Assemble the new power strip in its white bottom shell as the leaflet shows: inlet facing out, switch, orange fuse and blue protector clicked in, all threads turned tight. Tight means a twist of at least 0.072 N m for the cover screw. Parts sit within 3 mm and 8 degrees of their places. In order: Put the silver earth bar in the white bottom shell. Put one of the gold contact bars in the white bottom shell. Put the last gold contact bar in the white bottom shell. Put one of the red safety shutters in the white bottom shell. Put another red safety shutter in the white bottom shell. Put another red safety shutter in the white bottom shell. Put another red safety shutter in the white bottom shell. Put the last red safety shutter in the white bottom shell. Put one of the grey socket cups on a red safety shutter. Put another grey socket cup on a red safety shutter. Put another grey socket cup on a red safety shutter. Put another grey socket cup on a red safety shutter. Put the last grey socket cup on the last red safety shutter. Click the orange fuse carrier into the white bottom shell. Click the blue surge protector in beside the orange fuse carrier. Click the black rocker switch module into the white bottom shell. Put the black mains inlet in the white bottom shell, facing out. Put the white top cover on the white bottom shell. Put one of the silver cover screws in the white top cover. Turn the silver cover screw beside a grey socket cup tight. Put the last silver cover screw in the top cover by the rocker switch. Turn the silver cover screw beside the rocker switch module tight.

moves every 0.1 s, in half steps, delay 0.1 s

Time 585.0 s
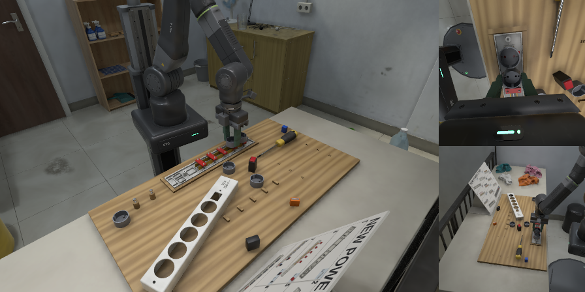C535 R509627434501600500565500424040e481488471

R498502499
hold
hold
R497500501500500500510
R497500501500500500509
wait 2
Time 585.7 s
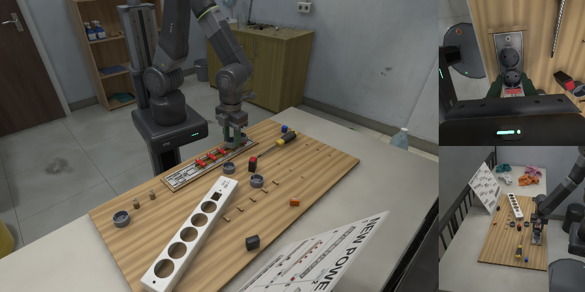C535 R509627434500600500565500424040e481488471

hold
hold
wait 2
R500484500
R501468498500504500500
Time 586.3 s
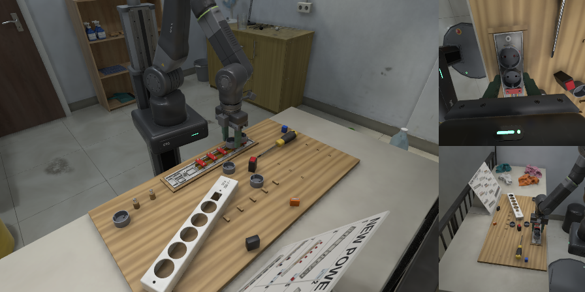C535 R509626434500600500565500424049e480488471

R501460492500520500500
R507460479500540500503
R518468451500562500500
R527480425500578500500
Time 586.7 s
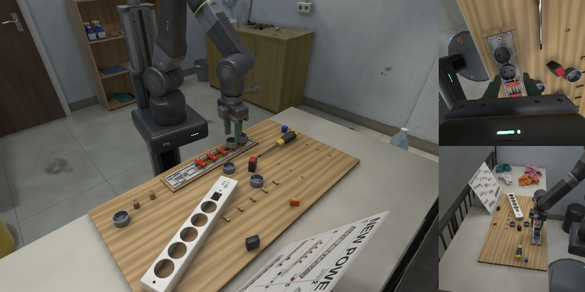C535 R511618429501600500541500409049e476486473

R533492412500584500500
R535498413500586500500
R533500416500588500500
R530500419500590500500
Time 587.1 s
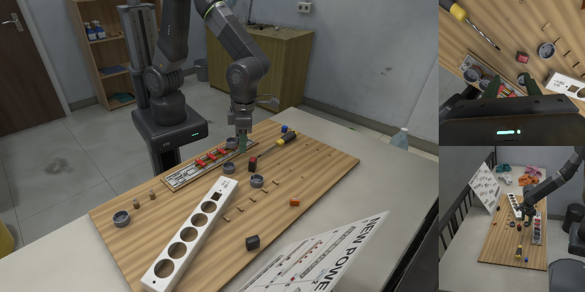C535 R518617410500600500478500402052e482491462

R530506419499592502500
R529514421497592501500
R525528434498586499500
R516538455498576499500
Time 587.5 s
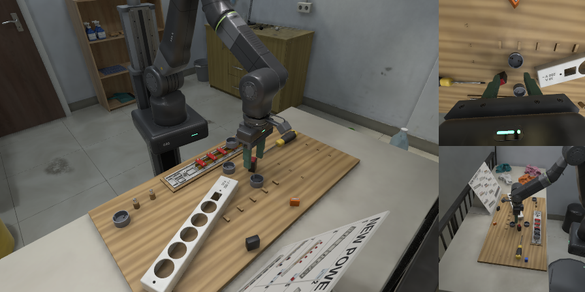C535 R525621394500600500422500437052e489499451

R508538477498552499500
R503530493498526499500
R500516500
R499504502500502500500
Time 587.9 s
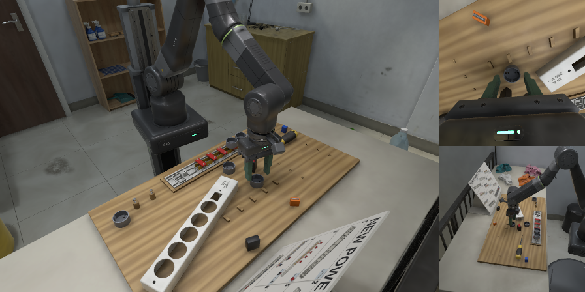C535 R526628390500600500409500458052e493503446

hold
R497498501
hold
hold
hold
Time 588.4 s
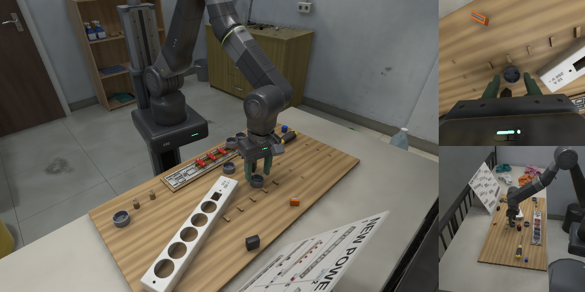C535 R526628390500600500409500459052e493503446

R497498503
hold
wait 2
R499510502501504498500
R499522502501506498500
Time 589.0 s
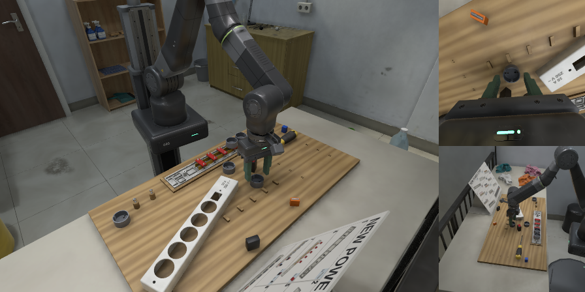C535 R525627391500600500409500459052e493503447

R499524502500504500500
R499520502
hold
R497502501
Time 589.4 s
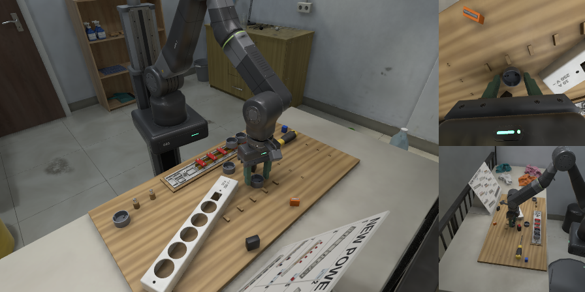C535 R526633391500600500408500461052e495505444

hold
R497500501500500500460
R499498502500500500460
R499498502500500500460
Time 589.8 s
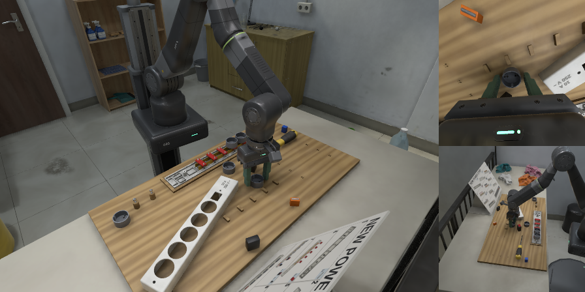C535 R525633391500600500408500461052e495505444

R499498502500500500460
R500500500500500500490
R500498500498500499490
R497498501498500499490
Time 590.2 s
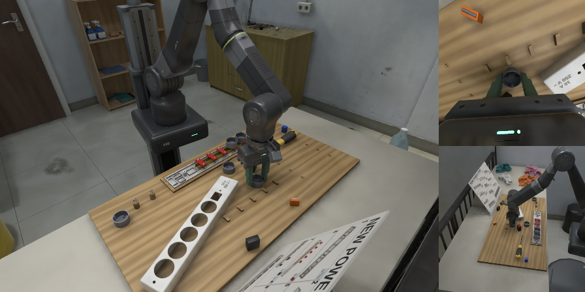C535 R526633391500600500408500461040e495505444

hold
hold
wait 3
R499486502500502500500
R499468502500506500500
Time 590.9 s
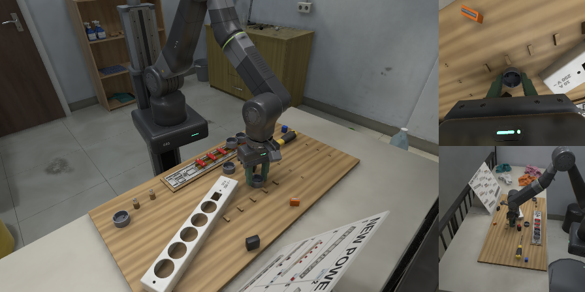C535 R525633391500600500408500461040e495505445

R494444508500522500500
R484430521500540500500
R466432546500560500500
R451448570500574500500
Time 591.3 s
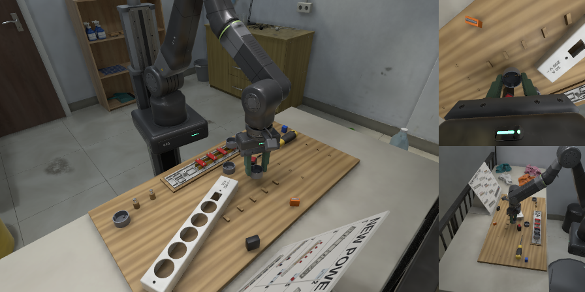C535 R524622393500600500403500477040e489499450

R441472583500578500500
R437490588501574498500
R437500588503568499500
R439506587502564501500
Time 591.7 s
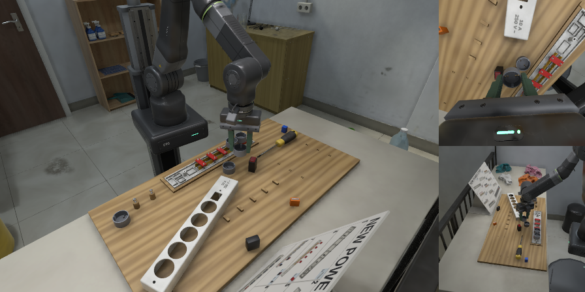C535 R511615412501600500407501537040e476488466

R446524577500562500500
R457540562500556500500
R476542535502540501500
R492534514502520501500
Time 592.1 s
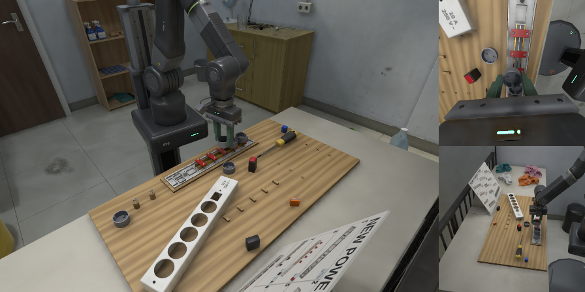C535 R501620425500600500428501570040e473486470

R499520502500506500500
hold
hold
hold
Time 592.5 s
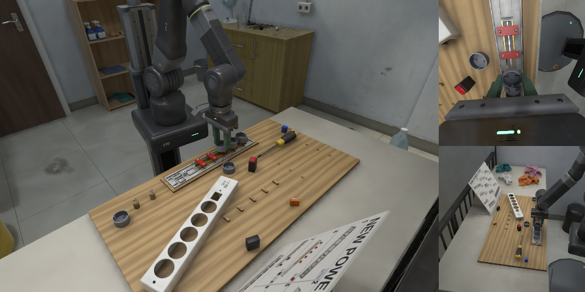C535 R500625427500600500435500576040e476487468

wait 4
R500500500
hold
hold
hold
R499500502
R501504503
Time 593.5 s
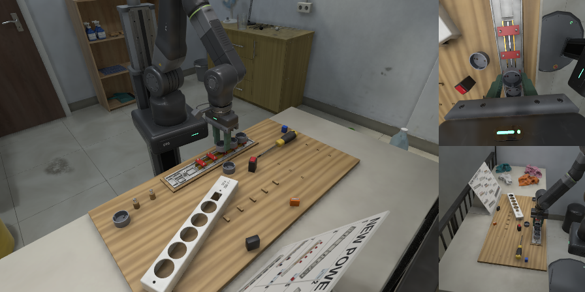C535 R500625427500600500435500576040e476487468

R501506503
R499508502
R498506499
R498504499
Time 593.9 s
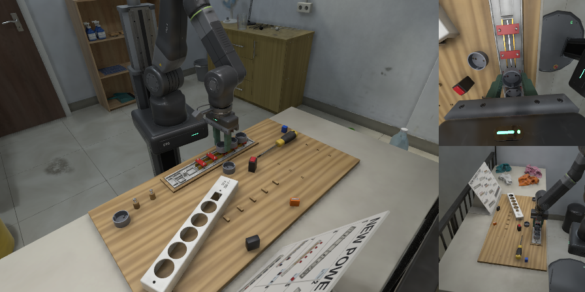C535 R500627427500600500435500576040e477488467

R498502499
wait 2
R500500500500500500510
R500500500500500500509
hold
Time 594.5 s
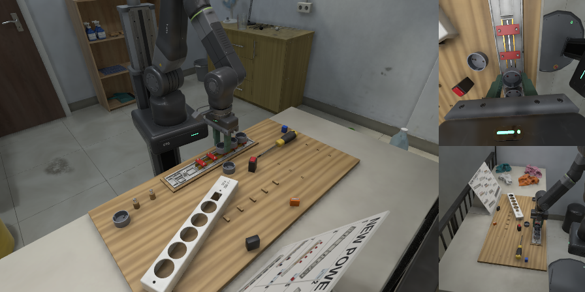C535 R500627427500600500435500576040e478488467

hold
hold
R497500501
hold
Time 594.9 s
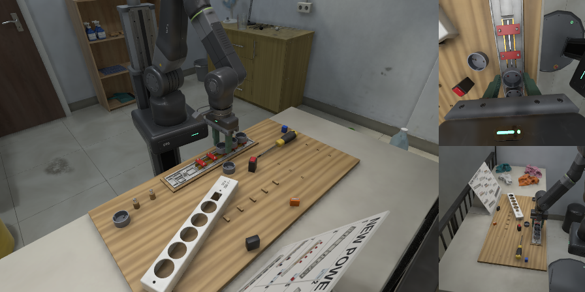C535 R500627427500600500435500576049e478488467

hold
hold
R499484502
R500468500500502500500
R502458490500506500500
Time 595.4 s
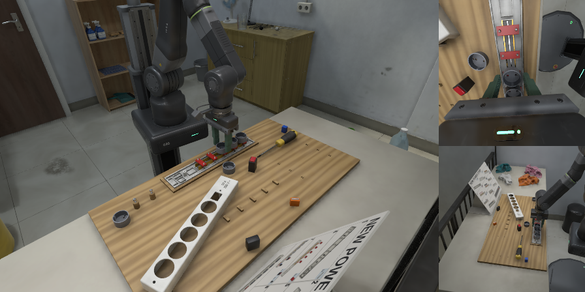C535 R500624427500600500435500576049e475487469

R505458474500514500503
R513470442500522500500
R520490417500528500500
R520522417500532500500
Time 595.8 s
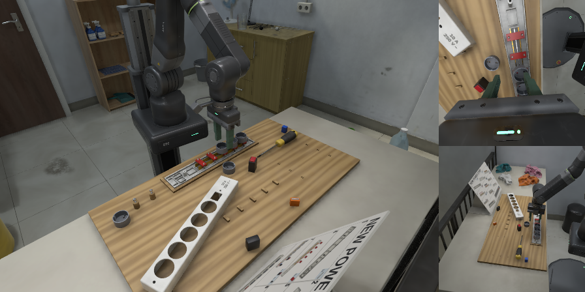C535 R502618418500600500445500583052e473486469

R515544437500532500500
R508544467498522499500
R503534488498510499500
R497518501
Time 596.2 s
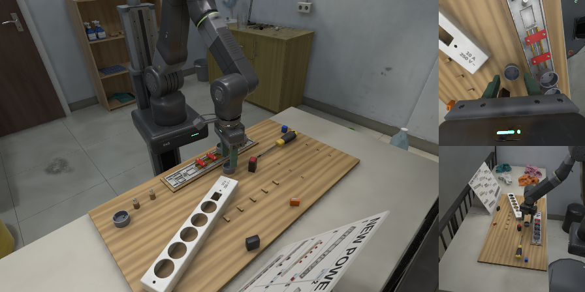C535 R506626407500600500462500592052e480493457

hold
R499498502
hold
hold
hold
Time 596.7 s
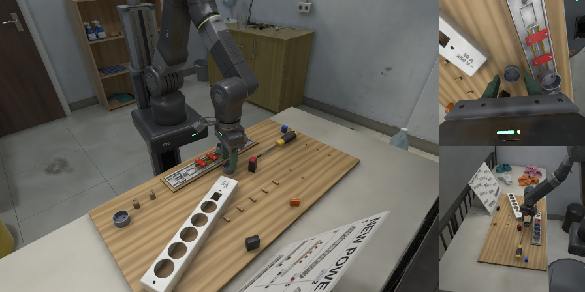C535 R505627407500600500462500593052e482494455

R499510502
R499522502
R500526500
R498520499
R497510501
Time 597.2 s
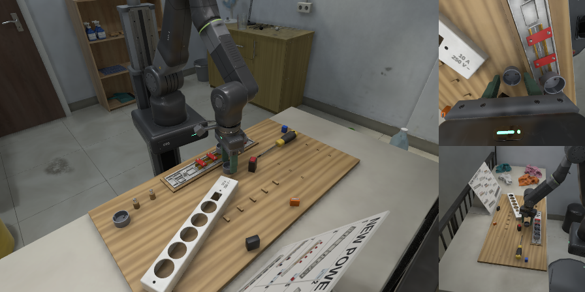C535 R506631407500600500462500593052e484495453

hold
hold
R499500502500500500460
R499500502500500500460
R500498500500500500460
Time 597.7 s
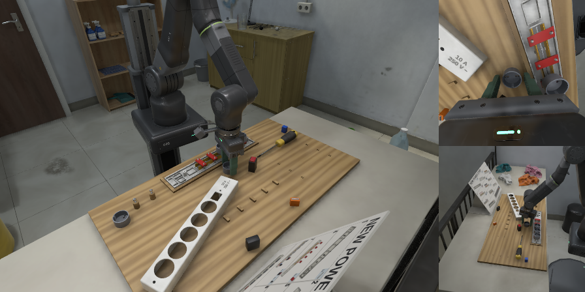C535 R505633407500600500462500593052e485496452

hold
R499498502500500500490
R499500502500500500490
R497498501500500500490
R497498501
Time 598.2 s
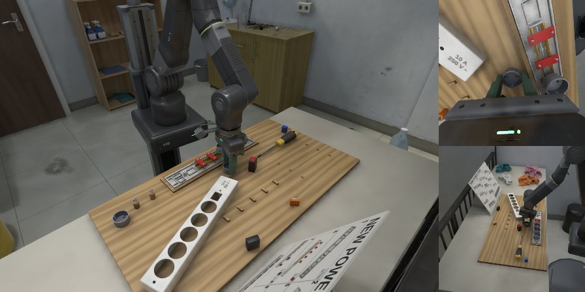C535 R506633407500600500462500593040e485496452

hold
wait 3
R499488502
R499472502498498499500
R497450503498492499500
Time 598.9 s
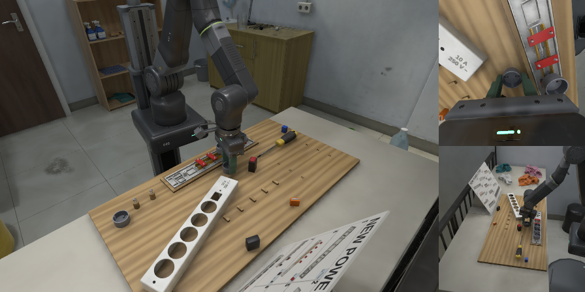C535 R506631407500600500462500592040e483495454

R492434507500484500500
R471438526500474500500
R448456547500468500500
R438482555500470500500
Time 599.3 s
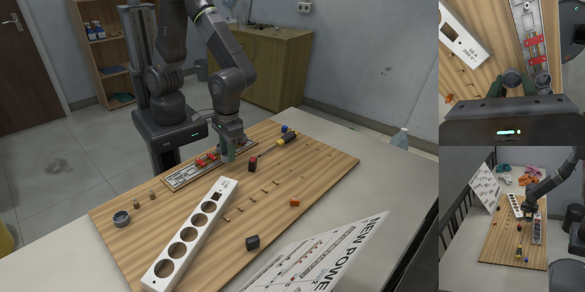C535 R503620409500600500451500587040e476490461

R444506552502476501500
R463522534501484503500
R485528515499492502500
R496528505500496500500
